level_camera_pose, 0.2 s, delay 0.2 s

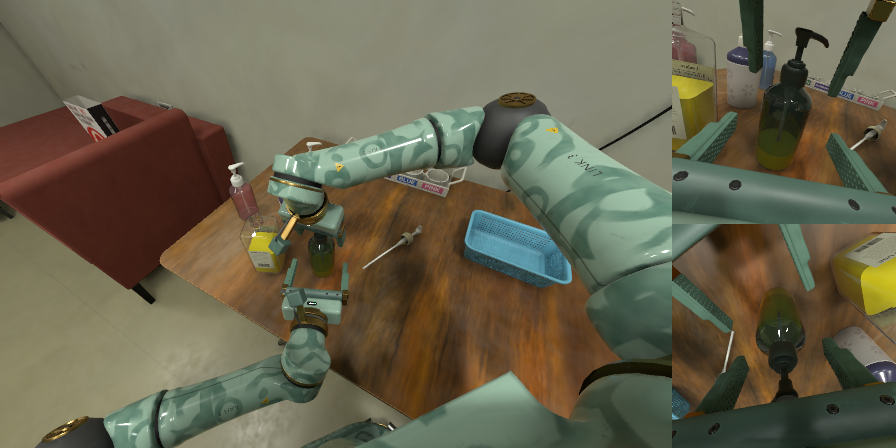R -35 419 344, 10 95 29, -94 -1 34, 86. L -37 476 297, 8 13 99, 100 2 -8, 104. Base. Head -20 48. Camera 554, 0 74 67, 100 0 0
R491605336510595529406499534086 L491619324508513599600502492104 B500500500 E500500

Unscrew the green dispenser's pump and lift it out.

R491605336506600505445499583086 L492620338509513599600502491077 E501500
